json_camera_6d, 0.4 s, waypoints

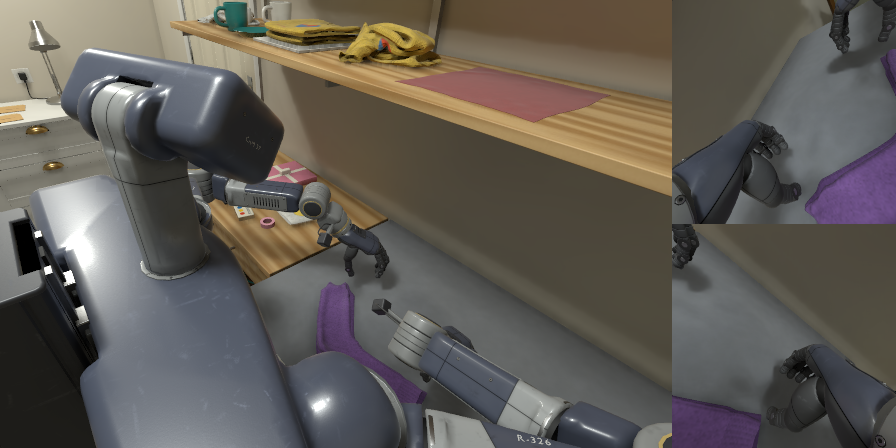R 204 282 717, 3 79 61, 78 -40 49, 52, tips 15 13 124, 21 80 126, 4 80 125, -13 81 122, -27 83 109. L 74 124 931, 5 82 56, -100 1 7, 52, tips 15 -13 125, 21 -80 125, 4 -81 125, -13 -81 122, -28 -83 109. Base. Camera 1495, 4 -82 -57
{"right": {"position": [0.204, 0.282, 0.717], "rotation": [-0.629, -0.459, 0.628, 0.777, -0.402, 0.485], "gripper": 0.052, "thumb": [0.015, 0.013, 0.124], "index": [0.021, 0.080, 0.126], "middle": [0.004, 0.080, 0.125], "ring": [-0.013, 0.081, 0.122], "little": [-0.027, 0.083, 0.109]}, "left": {"position": [0.074, 0.124, 0.931], "rotation": [-0.056, 0.566, -0.822, -0.997, 0.006, 0.072], "gripper": 0.052, "thumb": [0.015, -0.013, 0.125], "index": [0.021, -0.080, 0.125], "middle": [0.004, -0.081, 0.125], "ring": [-0.013, -0.081, 0.122], "little": [-0.028, -0.083, 0.109]}, "base": [0.000, 0.000, 0.000]}

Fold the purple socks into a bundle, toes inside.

{"right": {"position": [0.194, 0.278, 0.705], "rotation": [-0.899, -0.275, 0.340, 0.437, -0.561, 0.703], "gripper": 0.052, "thumb": [0.015, 0.013, 0.124], "index": [0.021, 0.080, 0.125], "middle": [0.004, 0.081, 0.126], "ring": [-0.013, 0.080, 0.122], "little": [-0.028, 0.082, 0.109]}, "left": {"position": [0.059, 0.118, 0.924], "rotation": [-0.477, 0.484, -0.733, -0.878, -0.231, 0.419], "gripper": 0.052, "thumb": [0.015, -0.013, 0.124], "index": [0.021, -0.080, 0.125], "middle": [0.004, -0.080, 0.125], "ring": [-0.013, -0.081, 0.121], "little": [-0.028, -0.083, 0.109]}, "base": [0.000, 0.000, 0.000]}
